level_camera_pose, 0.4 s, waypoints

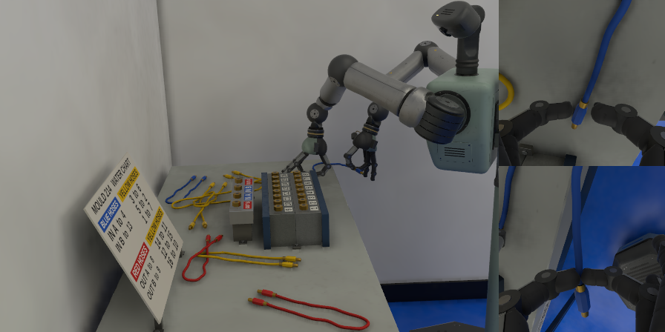R 350 689 2101, -40 90 -15, 82 43 39, 0, tips 0 -11 129, 23 77 145, 0 7 131, -23 78 145. L 192 697 2073, -12 99 -11, 99 12 1, 16, tips 0 18 129, 23 -102 130, 0 -16 131, -23 -102 130. Base. Camera 726, -2 30 95, 100 5 0
R588672775460590485582543539000t500500500i500500500m500500500r500500500 L548674768488599489599512501016t500500500i500500500m500500500r500500500 B500500500

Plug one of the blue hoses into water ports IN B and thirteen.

R588672775460590485582543539001t500509495i500500499m500487492r500500499 L548682768488599489599512501016t500501501i500498499m500501500r500498499
